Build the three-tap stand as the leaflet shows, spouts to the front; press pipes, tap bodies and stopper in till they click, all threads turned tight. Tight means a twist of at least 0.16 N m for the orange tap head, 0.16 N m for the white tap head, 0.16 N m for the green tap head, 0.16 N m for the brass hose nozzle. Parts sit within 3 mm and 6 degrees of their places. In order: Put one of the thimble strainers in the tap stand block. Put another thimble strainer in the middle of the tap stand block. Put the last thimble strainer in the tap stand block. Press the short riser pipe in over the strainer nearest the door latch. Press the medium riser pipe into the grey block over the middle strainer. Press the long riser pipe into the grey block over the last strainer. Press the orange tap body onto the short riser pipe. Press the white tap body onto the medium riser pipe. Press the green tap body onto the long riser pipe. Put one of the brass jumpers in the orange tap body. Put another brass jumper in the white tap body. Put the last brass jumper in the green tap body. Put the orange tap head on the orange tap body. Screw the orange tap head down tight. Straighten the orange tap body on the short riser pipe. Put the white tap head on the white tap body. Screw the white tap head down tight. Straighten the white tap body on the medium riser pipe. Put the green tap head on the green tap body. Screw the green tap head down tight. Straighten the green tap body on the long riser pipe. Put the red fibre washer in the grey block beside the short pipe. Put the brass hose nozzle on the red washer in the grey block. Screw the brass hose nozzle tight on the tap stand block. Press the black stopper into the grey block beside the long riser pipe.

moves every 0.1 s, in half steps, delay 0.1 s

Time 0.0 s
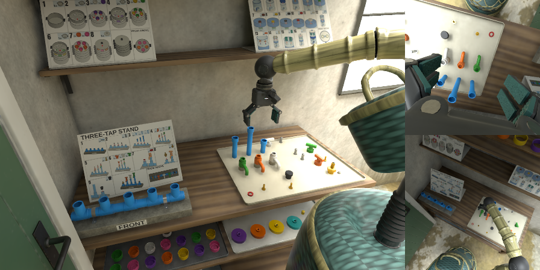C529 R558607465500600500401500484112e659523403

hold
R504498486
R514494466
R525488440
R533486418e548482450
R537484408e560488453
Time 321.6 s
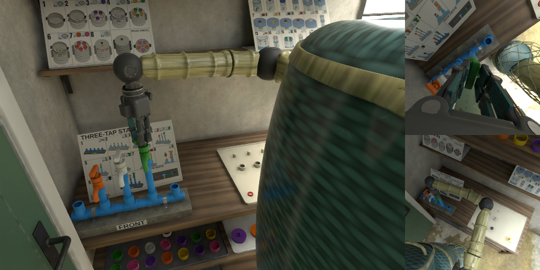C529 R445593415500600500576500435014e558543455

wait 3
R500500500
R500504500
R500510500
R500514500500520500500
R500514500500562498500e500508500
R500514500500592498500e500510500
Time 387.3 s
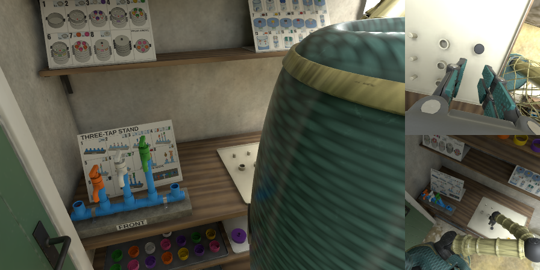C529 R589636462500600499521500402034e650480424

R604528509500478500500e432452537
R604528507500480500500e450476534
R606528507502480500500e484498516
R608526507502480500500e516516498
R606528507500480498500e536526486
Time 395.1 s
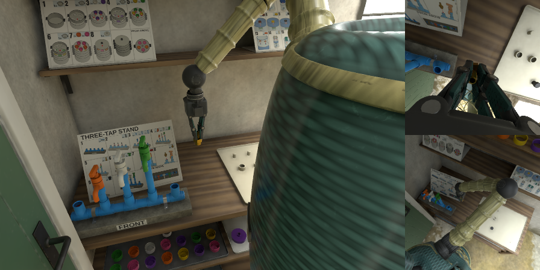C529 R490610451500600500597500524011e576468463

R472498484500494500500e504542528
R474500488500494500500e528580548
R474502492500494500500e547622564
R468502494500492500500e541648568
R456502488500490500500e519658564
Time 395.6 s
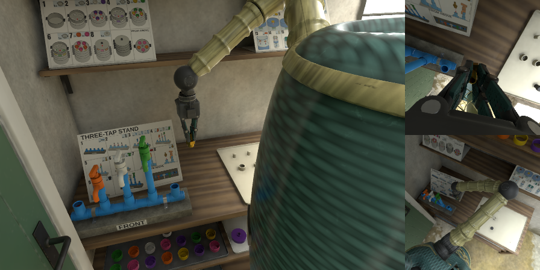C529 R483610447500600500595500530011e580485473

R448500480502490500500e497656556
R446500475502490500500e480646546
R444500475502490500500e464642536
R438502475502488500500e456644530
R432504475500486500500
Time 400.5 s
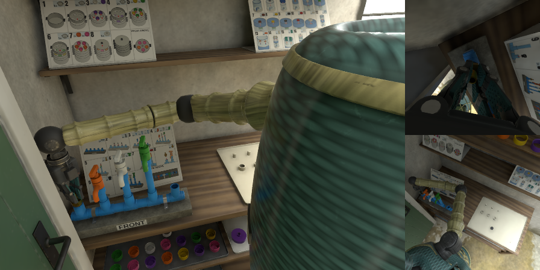C529 R379642399500600500550500586011e484586460

R500500500502600500500e502518494
R500500498502602500500e502518494
R500500498502602500500e502518494
R500500498500602500500e502520492
R500500500500602500500e502520492
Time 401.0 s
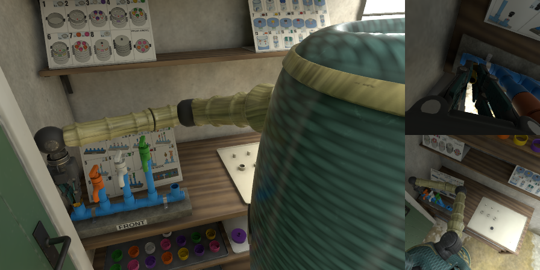C529 R379642400500600500599500511011e484591458

R500500500500604500500e502520492
R500500500500604500500e500522490
R500500500500596500500
R500500498500558500500
R500500498500520500513
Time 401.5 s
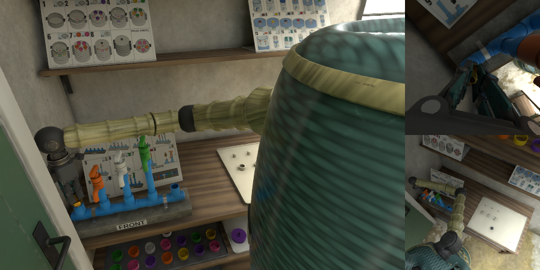C529 R379642399500600500573500432011e485595457

hold
hold
hold
hold
R500498500
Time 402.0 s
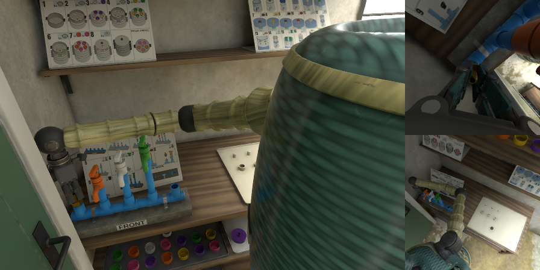C529 R379642399500600500567500426018e485595457

R500498500500494500500
R500498500500458500500
R500500498500418500500e496478508
R500498498500400500500e498480508
R502500498500398500500e498480508
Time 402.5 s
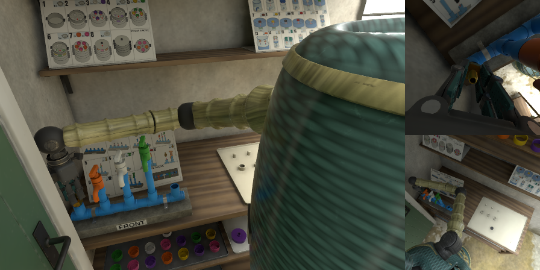C529 R379642400500600500587500451024e484592458

R500498500500398500500e498478508
R500498500500398500500e498482506
R500498498500398500500e498482506
R500498498500398500500e498482506
R500500498500398500500e500484506
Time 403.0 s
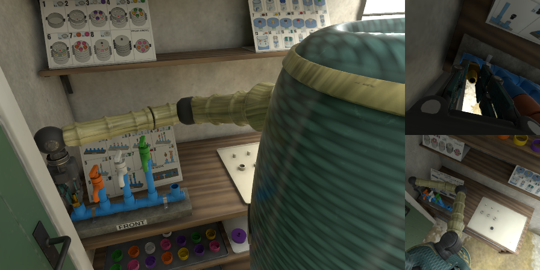C529 R379642399500600500590500544024e483587460

R500500500500404500500e502486506
R500498500500440500500
R502498500500480500500
hold
R500500498500500500476
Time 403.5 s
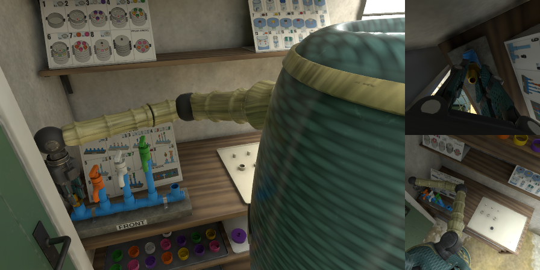C529 R379642400500600500545500589024e483584461

hold
hold
R500498500
R500498500500508500500
R500498500500544500500e502508498
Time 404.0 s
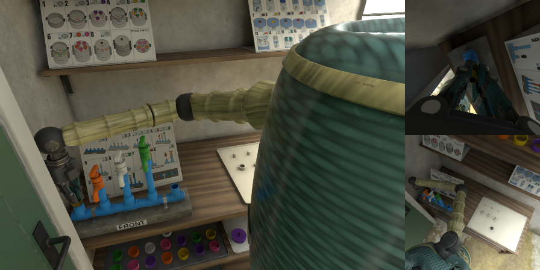C529 R379642399500600500545500589011e483584461

R500500500500582500500e502516496
R500500500500598500500e504518496
R500500500500602500500e502518494
R500500500500602500500e502518494
R500500500500602500500e502518494
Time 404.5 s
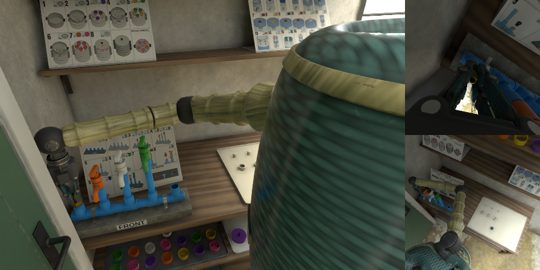C529 R379642399500600500595500530011e484588459

R500500500502602500500e504520494
R500500500502604500500e502520492
R500500500500604500500e502520492
R500500500500596500500
R500500500500558500500
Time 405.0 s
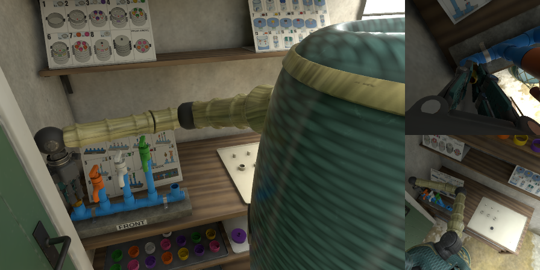C529 R379642399500600500579500438011e484593457

R500498500500520500513
hold
hold
hold
R502500498502492500500
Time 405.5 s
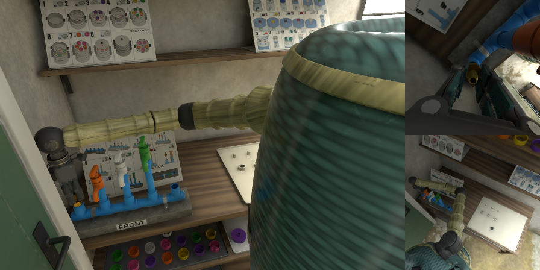C529 R379642400500600500567500426024e484593458

R500500498502456500500
R500498498500418500500e496478508
R500498500500402500500e500482508
R502500498500398500500e498484506
R500498498500398500500e498482506
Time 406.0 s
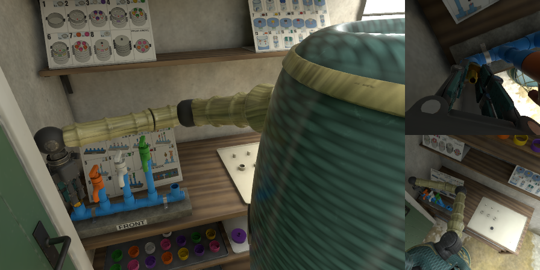C529 R379642400500600501595500468024e484589459

R500498498500398500500e498482506
R500498498500398500500e498482506
R500500498500398500500e496482504
R500498500498398500500e498484504
R500500500500404500500
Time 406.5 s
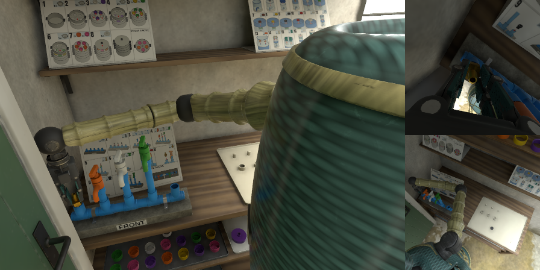C529 R379642399499600501580500560024e483584460

R500498500500440500500e498490502
hold
hold
R500500500500500500476
hold
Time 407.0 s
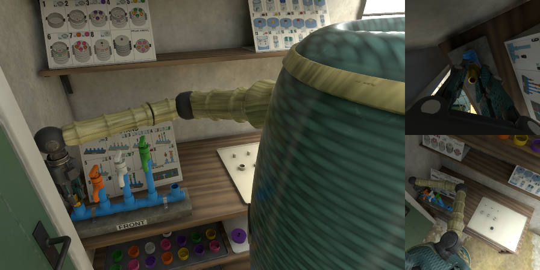C529 R379642400500600500545500589024e483582461

hold
hold
hold
hold
R500500498500544500500e500508498
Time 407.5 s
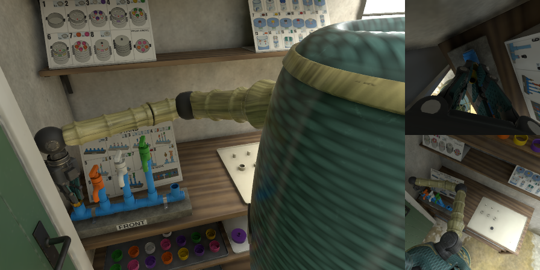C529 R379642400500600500545500589011e483582461

R500500498500586500500e502516496
R500500500500600500500e502516496
R500500500500602500500e502516496
R500500500500604500500e502518494
R500500500500604500500e502518494
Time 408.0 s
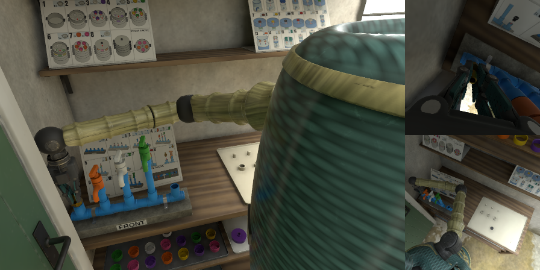C529 R379642399500600500598500521011e484587460

R500500498500602500500e502518494
R500500498500602500500e500520492
R500500500500602500500e500520492
R500500500500596500500
R500500500500560500500e498510494
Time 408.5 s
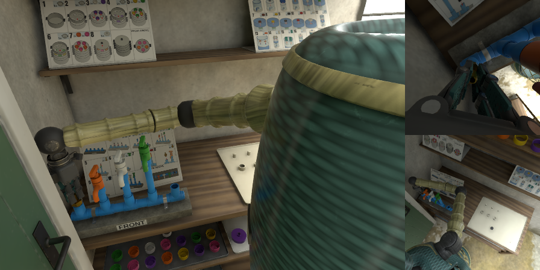C529 R379642399500600500579500439011e484591458

R500498500500520500513
hold
hold
hold
R500500498500494498500
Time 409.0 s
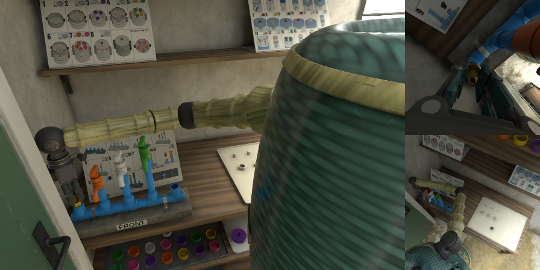C529 R379642400500600500567500426024e484592458

R500500498500458500500e498492502
R500500498500418500500e500486506
R502498498500400500500e498482506
R500498498500398500500e496480506
R500500498500398500500e498482506
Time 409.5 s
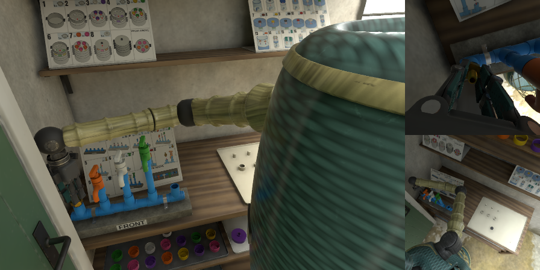C529 R379642399500600500597500478024e484589459

R500498500500398500500e498482506
R500498500500398500500e498482506
R500498498500398500500e500484506
R500498498500398500500e500484506
R502500498500404500500e502486506
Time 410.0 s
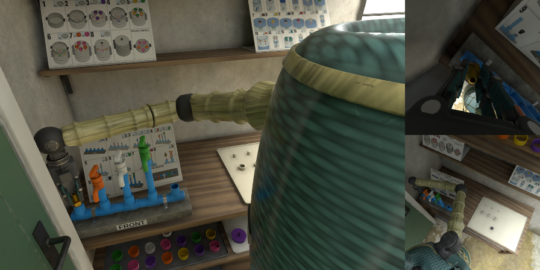C529 R379642399500600500574500568024e483584460

R500500500500440500500
hold
hold
R500498498500500500476
hold
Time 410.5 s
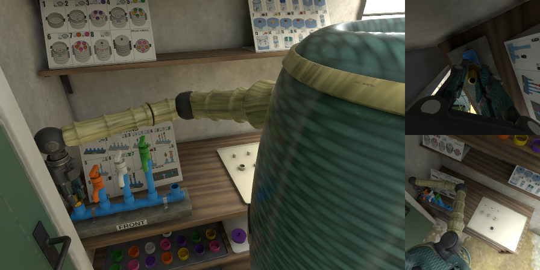C529 R379642400500600500545500589024e483582461

hold
hold
hold
hold
R500500500500508500500
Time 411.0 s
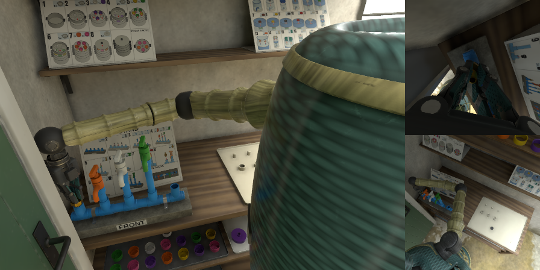C529 R379642399500600500545500589011e483582461

R500500500500544500500e504508500
R500502500500582500500e502516496
R500502500500598500500e504518496
R500502500500602500500e504518496
R500502498500602500500e504518496
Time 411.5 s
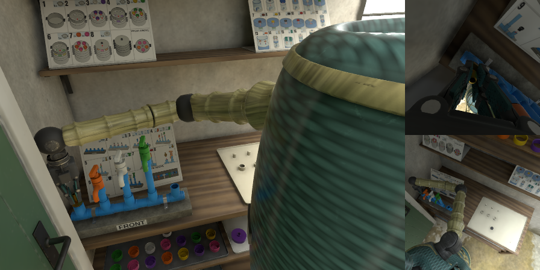C529 R379642399500600500592500539011e483586460

R500502498500602500500e502518494
R500502498500602500500e502518494
R500502500500602500500e502518494
R500502500500604500500e502522492
R500502500502596500500
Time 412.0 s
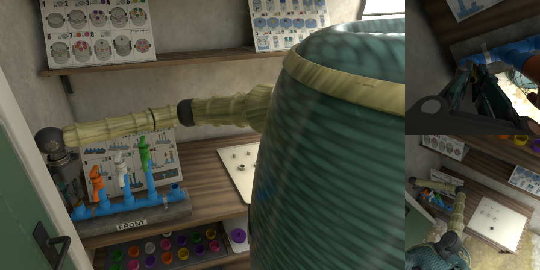C529 R379642399500600500584500446011e484590458

R500500500500560500500e502512496
R500500500500520500513
hold
R500500500500500500500
hold
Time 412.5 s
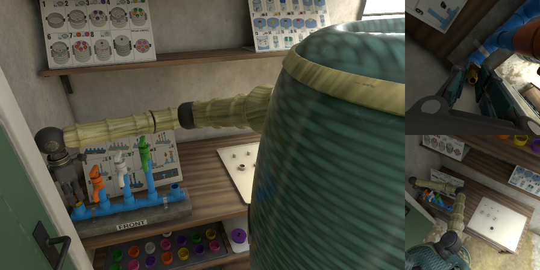C529 R379642400500600500567500426024e484592458

R500498498500492500500
R500498498500456500500e498492502
R500498498500418500500e496484504
R500498498500402500500e496480506
R502498498500398500500e500482508
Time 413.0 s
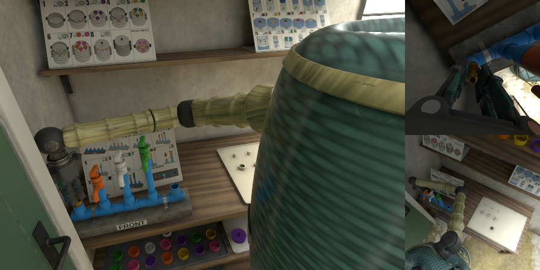C529 R379642400500600500591500459024e484590458

R502500498500398500500e498482506
R500500500500398500500e498482506
R500500500500398500500e500484506
R500498498500398500500e500484506
R498496498500398500500e500482506
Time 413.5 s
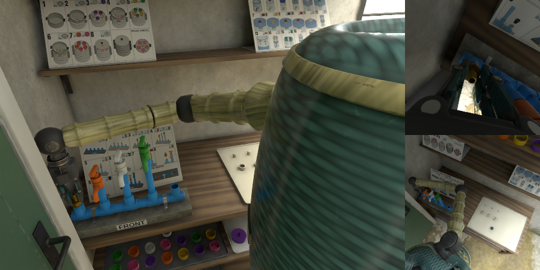C529 R379642400500600500580500560024e483584460

R500500498500404500500e498486504
R500500500500440500500
hold
hold
R500498498500500500476
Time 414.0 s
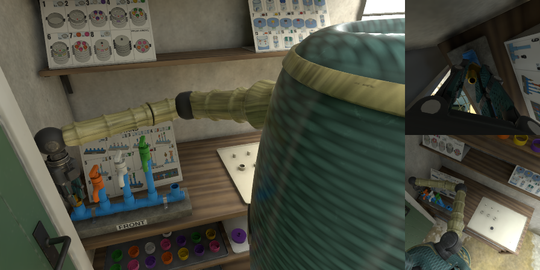C529 R379642400500600501545500589024e483582461

hold
hold
hold
hold
hold
R500500500500544500500e502508498
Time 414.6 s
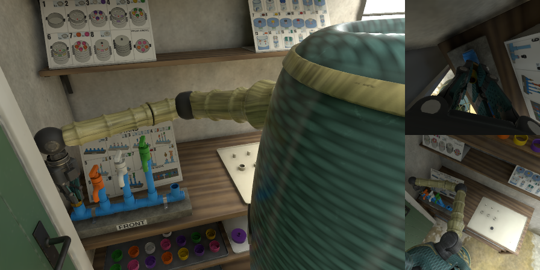C529 R379642399500600501545500589011e483582461

R500502500500586500500e504516496
R500502500500602500500e504518496
R500502500500602500500e504518496
R500502498500602500500e504518496
R500502498500602500500e504518496
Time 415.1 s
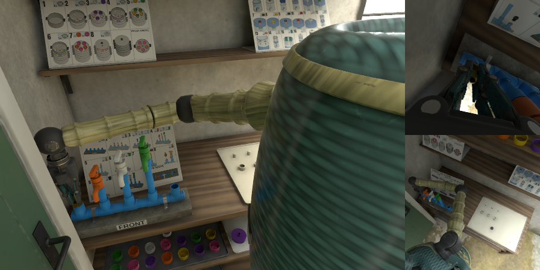C529 R379642399500600500595500530011e483585460

R500502498500602500500e504520494
R500502500500602500500e504520494
R500502500500602500500e504520494
R500502500502596500500e504520494
R500500500502560500500
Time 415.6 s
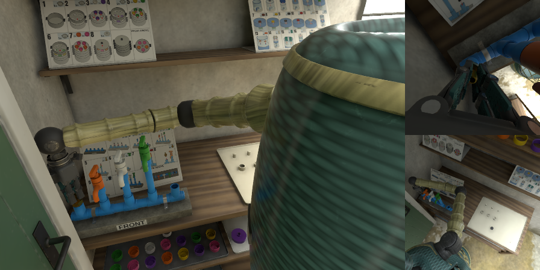C529 R379642399500600500574500433011e484592458

R500500500500522500513
hold
hold
hold
R500498498500492500500
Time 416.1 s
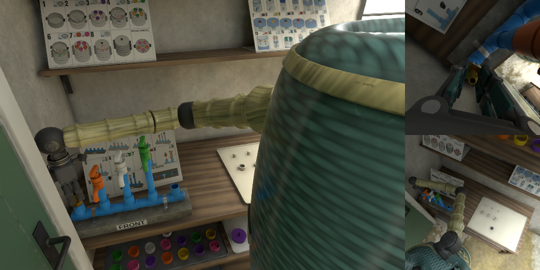C529 R379643400500600500567500426024e484592458

R500498498500456500500e498492502
R500498498500418500500e500486506
R500498498500400500500e498482506
R502500498500398500500e498480508
R500500498500398500500e498482506
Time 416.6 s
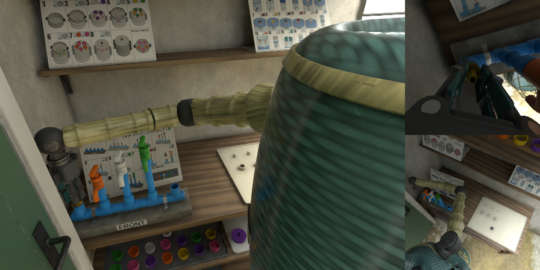C529 R379643399500600500599500487024e484588459

R500498500500398502500e498482506
R500498498500398500500e500482506
R502500498500398500500e500484506
R500498498500398500500e500484506
R500500500500404500500e498486504
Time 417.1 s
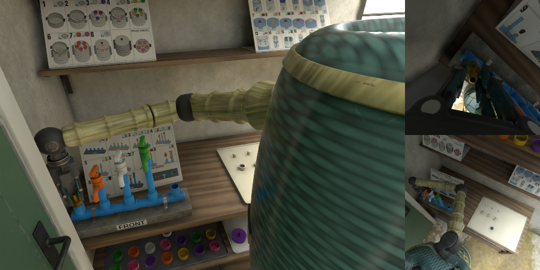C529 R379643399500600500567500574024e483583461

R500498500500440500500
hold
hold
R500500500500500500476
hold
